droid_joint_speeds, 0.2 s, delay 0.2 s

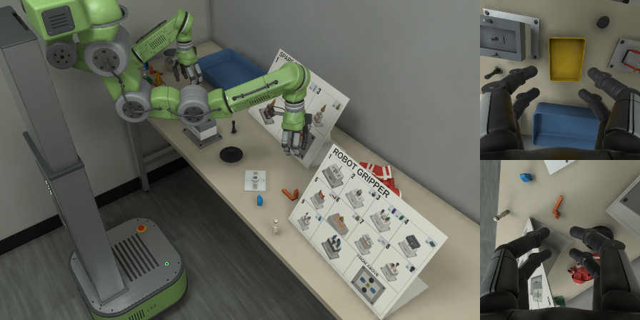R joints 32 14 53 45 120 137 66, 513 -504 201, 0 -16 -99, 88 47 -8, 27, tips 18 -21 146, 18 22 146, -18 22 146, -18 -21 146. L joints -15 -12 60 70 106 165 37, 467 90 173, -1 -1 -100, -13 99 -1, 70, tips 18 46 147, 18 -40 147, -18 -40 147, -18 37 147. Torso joints 797. Base. Camera -256 -1252 1124, 43 60 -68, 81 -59 -1

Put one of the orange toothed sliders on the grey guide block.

[0.03, 0.08, -0.57, 0.22, 0.22, -0.61, 1.06, 0.79, 0.000, 0.000, 0.000, 0.000, 0.000, 0.000, 0.000, 0.000, 0.000, 0.000, 0.000, 0.000, 0.52, 0.00, 0.55, -0.54, 0.00, -0.01, -0.33, 0.64, 0.000, -0.026, 0.000, 0.000, 0.011, -0.002, 0.000, 0.010, -0.002, 0.000, 0.000, 0.000, 0.000, 0.000, 0.000, 0.00]
